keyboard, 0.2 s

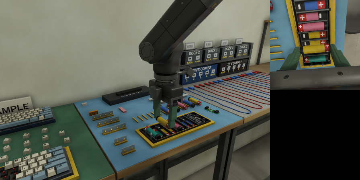R 87 287 521, 0 100 0, 49 0 -87, 64. Base. Camera 337, -1 34 94, 100 2 0

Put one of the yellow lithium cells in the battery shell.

> f7 s1 x6
